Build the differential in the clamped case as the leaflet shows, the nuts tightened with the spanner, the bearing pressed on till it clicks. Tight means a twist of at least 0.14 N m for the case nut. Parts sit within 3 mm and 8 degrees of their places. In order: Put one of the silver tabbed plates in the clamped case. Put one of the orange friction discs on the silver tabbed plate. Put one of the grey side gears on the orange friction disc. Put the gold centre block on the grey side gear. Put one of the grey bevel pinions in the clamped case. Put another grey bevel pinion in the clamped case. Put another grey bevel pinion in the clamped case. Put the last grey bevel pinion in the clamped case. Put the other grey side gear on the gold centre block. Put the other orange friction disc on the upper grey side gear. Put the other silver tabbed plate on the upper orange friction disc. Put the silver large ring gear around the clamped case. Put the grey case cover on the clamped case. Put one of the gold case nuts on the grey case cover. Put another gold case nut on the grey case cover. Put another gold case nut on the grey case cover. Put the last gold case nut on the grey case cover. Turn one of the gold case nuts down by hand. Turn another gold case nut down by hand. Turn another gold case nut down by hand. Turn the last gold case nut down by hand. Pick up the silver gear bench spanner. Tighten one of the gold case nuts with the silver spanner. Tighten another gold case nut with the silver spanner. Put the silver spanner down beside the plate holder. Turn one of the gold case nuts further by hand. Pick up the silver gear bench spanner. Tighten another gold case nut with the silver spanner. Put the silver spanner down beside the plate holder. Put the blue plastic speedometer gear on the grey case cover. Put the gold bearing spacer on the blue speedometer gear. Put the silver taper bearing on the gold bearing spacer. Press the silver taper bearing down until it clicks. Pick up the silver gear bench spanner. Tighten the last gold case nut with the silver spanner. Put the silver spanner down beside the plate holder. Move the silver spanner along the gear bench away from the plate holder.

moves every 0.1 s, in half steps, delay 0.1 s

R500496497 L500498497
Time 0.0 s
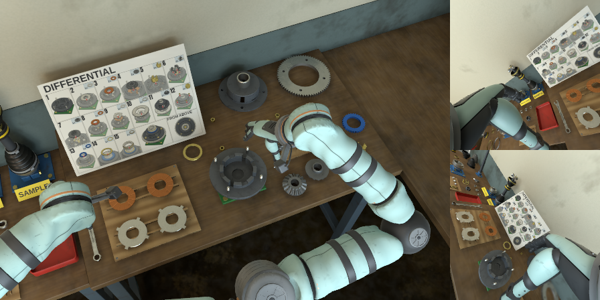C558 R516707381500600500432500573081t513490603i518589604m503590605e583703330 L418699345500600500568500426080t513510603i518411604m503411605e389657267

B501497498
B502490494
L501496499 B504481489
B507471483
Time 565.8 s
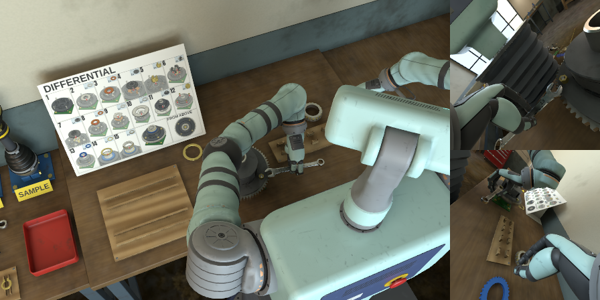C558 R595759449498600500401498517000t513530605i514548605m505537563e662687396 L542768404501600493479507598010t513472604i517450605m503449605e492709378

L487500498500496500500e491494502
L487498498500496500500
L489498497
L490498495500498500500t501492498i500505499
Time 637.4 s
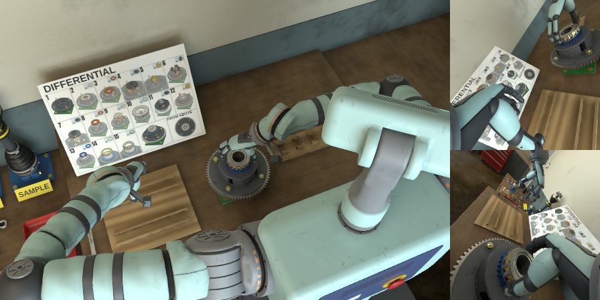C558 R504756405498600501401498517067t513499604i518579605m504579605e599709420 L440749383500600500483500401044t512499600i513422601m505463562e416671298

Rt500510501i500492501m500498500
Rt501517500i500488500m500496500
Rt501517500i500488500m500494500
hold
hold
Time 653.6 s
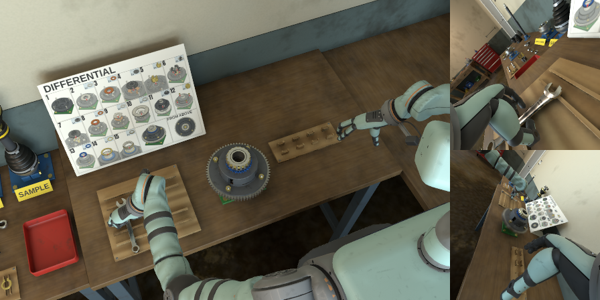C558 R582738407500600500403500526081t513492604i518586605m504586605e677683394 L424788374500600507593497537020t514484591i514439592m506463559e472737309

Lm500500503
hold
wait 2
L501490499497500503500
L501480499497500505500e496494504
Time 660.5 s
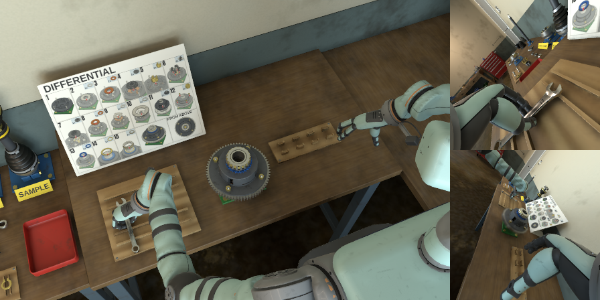C558 R582738407500600500403500526081t513492604i518586605m504586605e677683394 L424786373493600500593507535009t513472604i518450605m503450605e473737310

hold
hold
hold
Lt500499500i500501500m500499500
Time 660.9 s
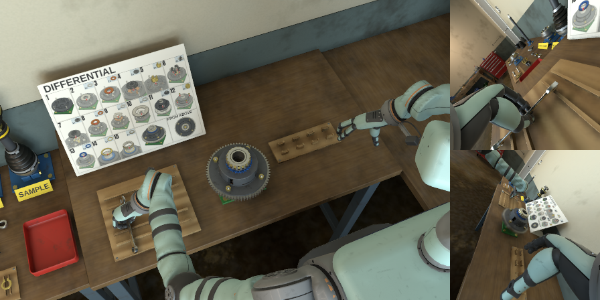C558 R582738407500600500403500526081t513492604i518586605m504586605e677683394 L424786373493600500593507535000t513466603i518455604m503453604e473737310

Lt500502500i500499500
Lt500503500i500498500m500498500
Lt500503500i500497500m500498500
Lt500503500i500497500m500497500
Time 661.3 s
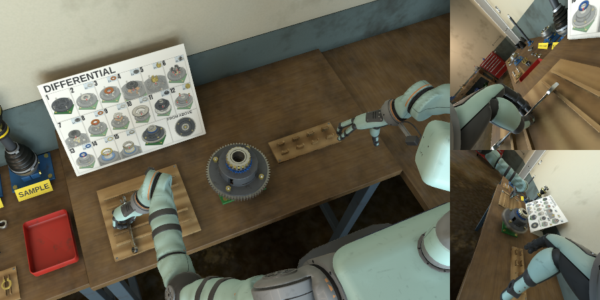C558 R582738407500600500403500526081t513492604i518586605m504586605e677683394 L424786373493600500593507535004t513469603i518453604m503451604e473737310

Lt500503500i500496500m500497500
Lt500503500i500496500m500496500
Lt500503500
hold
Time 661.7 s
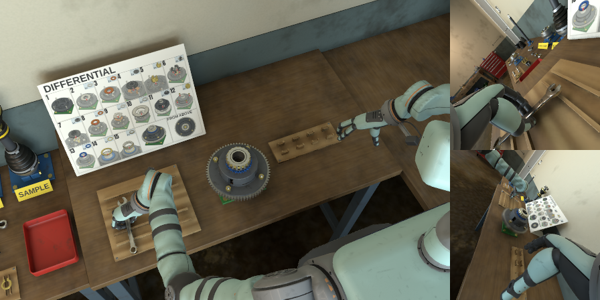C558 R582738407500600500403500526081t513492604i518586605m504586605e677683394 L424786373493600500593507535012t512473603i518448604m503447604e473737310

hold
hold
Lt500499500
hold
hold
hold
L501496499
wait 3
L499496499500502500500
L499496499500504500500
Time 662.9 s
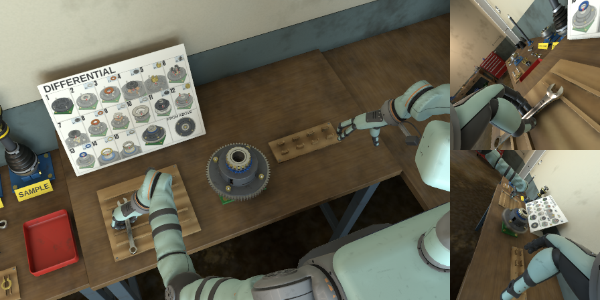C558 R582738407500600500403500526081t513492604i518586605m504586605e677683394 L424786374493600500593507535013t513473603i518448604m503447604e473737310

L500496497501504501500
L500496497501504501500
L500496497500504500500
L500496497500504500500
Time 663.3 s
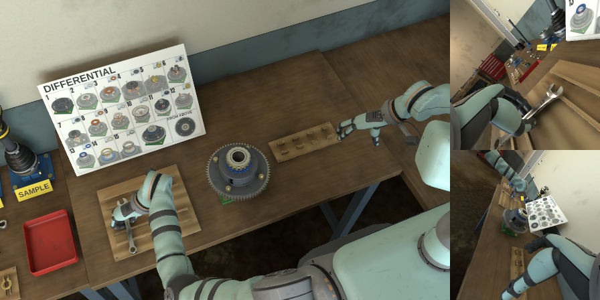C558 R582738407500600500403500526081t513492604i518586605m504586605e677683394 L424786373492600500594507532013t513473603i518448604m503447604e472737309

L500496497500504500500
L499496499500504500500
hold
L501498499
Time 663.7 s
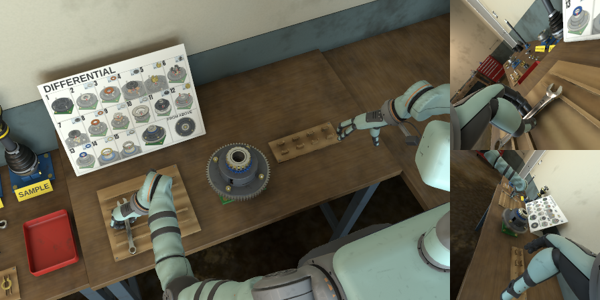C558 R582738407500600500403500526081t513492604i518586605m504586605e677683394 L424786373492600500595507529013t513473603i518448604m503447604e472736308

hold
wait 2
Lt500499501i500501501m500503501
hold
Lt500498501i500502501m500504501
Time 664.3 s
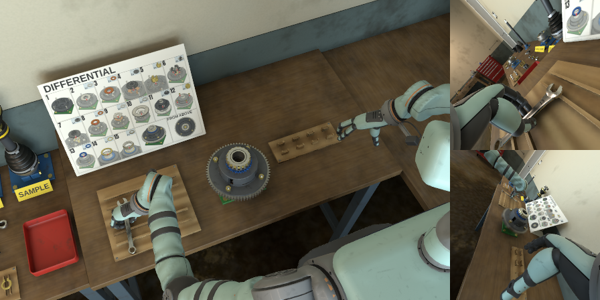C558 R582738407500600500403500526081t513492604i518586605m504586605e677683394 L424786374492600500595507529012t512473604i518448605m503448605e472736308

Lt500502500i500504500m500501500
Lt501497499i500501499m500501499
Lt501492498i500503499m500502499
Li500502499m500502499
Lm500503499
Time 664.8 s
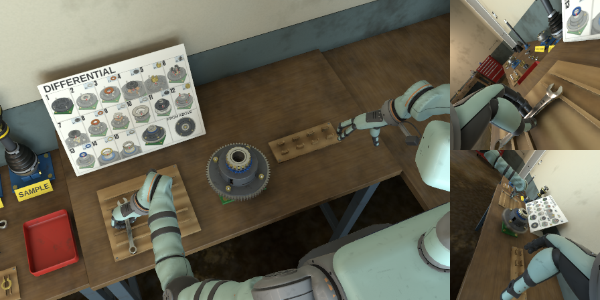C558 R582738407500600500403500526081t513492604i518586605m504586605e677683394 L424786374492600500595507529010t513472604i518449605m503449605e472736308

Lt500493498i499504499m500504499
Li499505499
hold
L500494497
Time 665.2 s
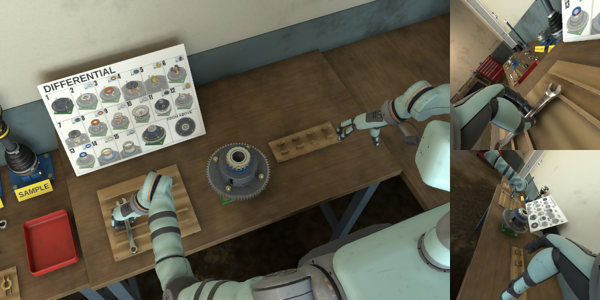C558 R582738407500600500403500526081t513492604i518586605m504586605e677683394 L424786374492600500595507529009t513472604i517449605m503450606e472736308

L500492497
L500488497
L501486499
hold
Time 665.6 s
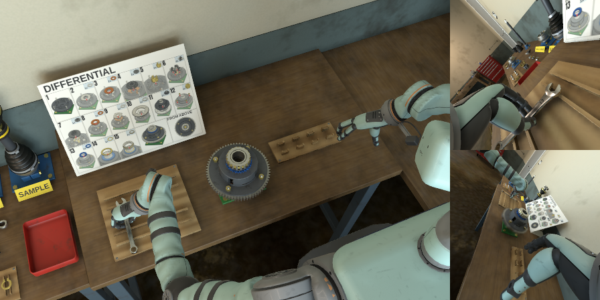C558 R582738407500600500403500526081t513492604i518586605m504586605e677683394 L424785373492600500595507529009t513472604i517449605m503450606e472736308

L501492499
hold
hold
hold
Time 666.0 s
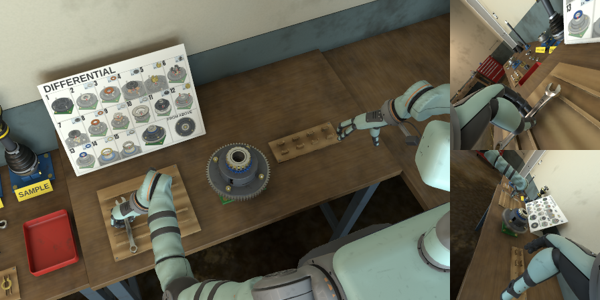C558 R582738407500600500403500526081t513492604i518586605m504586605e677683394 L424784373492600500595507529009t513472604i517449605m503450606e472737308

L500502500
L500506500
L501506499
L500504497
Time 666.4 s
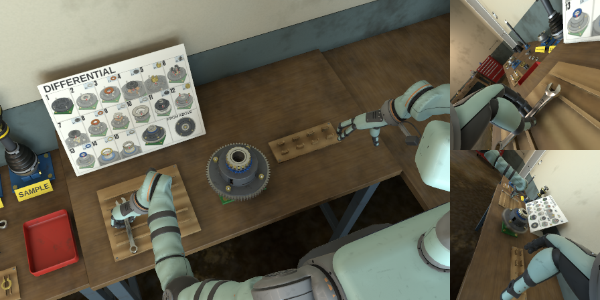C558 R582738407500600500403500526081t513492604i518586605m504586605e677683394 L424785374492600500595507529009t513472604i517449605m503450606e472736308

L500502497
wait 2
Lt500496499i500502499m500502499
Lt500499500i500501500m500501500
Lt500501500i500499500m500499500
Lt500502500i500498500m500498500
Lt500502500i500497500m500497500
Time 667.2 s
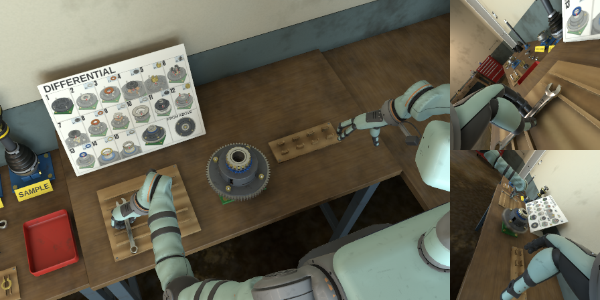C558 R582738407500600500403500526081t513492604i518586605m504586605e677683394 L424786373492600500595507529012t513473604i517448605m503449606e472736308

Lt500502500
Li500498500m500497500
hold
hold
hold
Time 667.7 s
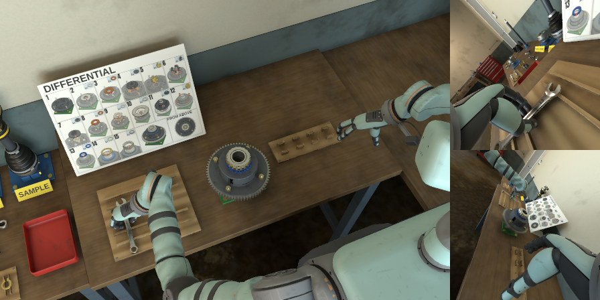C558 R582738407500600500403500526081t513492604i518586605m504586605e677683394 L424786373492600500595507529017t512475604i517445605m503445606e472737308

Lt500497500i500503500m500504500
Lt500495500i500505500m500506500
Lt500495500i500505500m500506499
Lt500497499i500502499m500502499
Lt501494498i500504499m501502499
